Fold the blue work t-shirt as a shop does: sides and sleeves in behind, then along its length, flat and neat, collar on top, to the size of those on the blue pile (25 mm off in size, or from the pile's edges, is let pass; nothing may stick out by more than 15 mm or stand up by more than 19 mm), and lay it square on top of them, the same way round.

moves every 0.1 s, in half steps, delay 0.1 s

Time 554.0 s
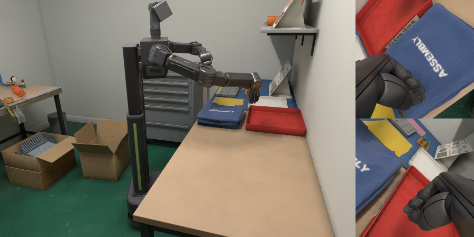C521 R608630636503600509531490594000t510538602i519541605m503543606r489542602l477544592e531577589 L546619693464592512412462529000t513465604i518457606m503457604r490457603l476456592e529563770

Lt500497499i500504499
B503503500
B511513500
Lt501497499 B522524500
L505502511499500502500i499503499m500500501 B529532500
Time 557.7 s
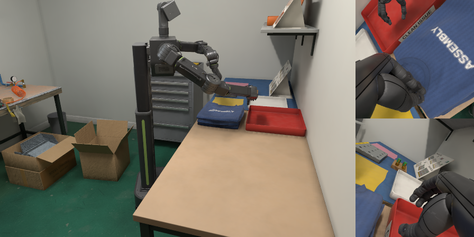C521 R617643679502588548546456577038t512514604i518565605m503565605r489565602l477567592e540595616 L558619708463592512413461529000t512466604i519459605m503458604r490457603l476456592e541563784

R494520520t500485500i500516500m500516500r500515500l500512497 Li499500500
R497526512t500483499i500516500m500517500r500514500l500512496
R497526505503500499500t500485499i500514499m500515500r500512500l500510495
R497522501l500508496
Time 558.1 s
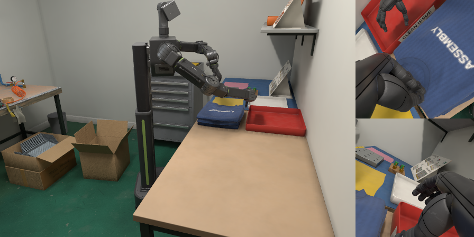C521 R616647683502585553549452573069t512499605i518581606m503581606r489580602l477580590e539598620 L558619708463592512413461529000t512466604i518458605m503458604r490457603l476456592e541563784

R496514499r500506500
hold
hold
hold
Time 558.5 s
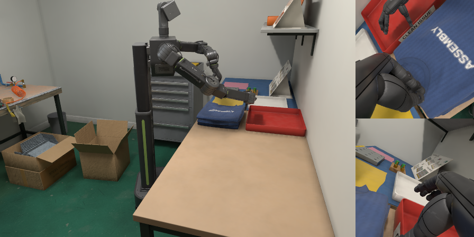C521 R616650683502584554548452573080t512490603i518587605m503590606r489589602l476588586e539599623 L559619708463592512413461529000t512466604i518458605m503458604r490457603l476456592e541563784

hold
hold
R497496501
hold
hold
R497496498
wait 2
Li500502499
